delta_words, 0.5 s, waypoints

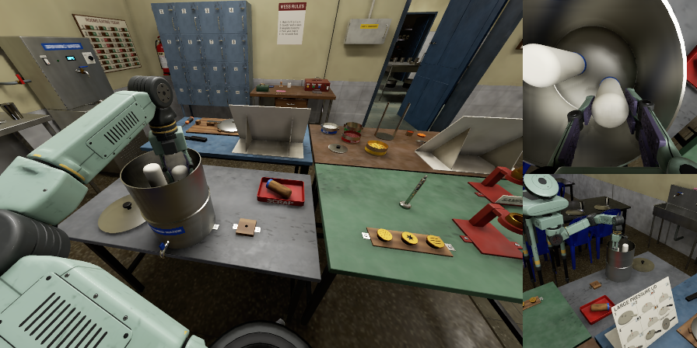R -260 342 447, 0 100 0, 91 0 42, 48. Base. Camera 609, 0 61 79, 100 0 0

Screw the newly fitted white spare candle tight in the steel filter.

R right 1 cw 62 close 9 B500500500
